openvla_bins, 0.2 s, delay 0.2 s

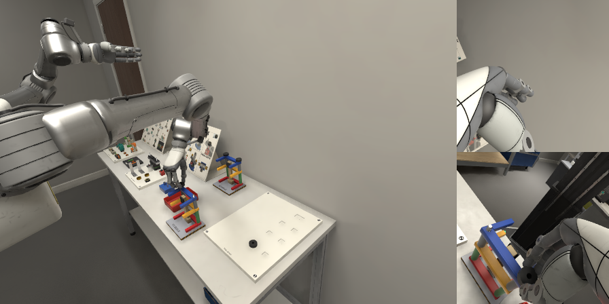R -202 130 985, 12 88 46, -46 46 -76, 21, tips 15 30 134, 27 68 135, 7 67 135, -12 46 60. L -355 -380 875, 99 -3 10, 11 30 -95, 104, tips 9 10 133, 25 -112 135, 7 -113 135, -11 -113 131. Base. Camera 684, -9 -90 -42

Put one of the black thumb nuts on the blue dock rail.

128 128 128 136 202 162 15 128 127 128 128 128 128 128 128 128 128 128 128 128 128 128 128 128 128 255 128 128 128 128 128 128 128 128 128 128 128 128 128 128 128
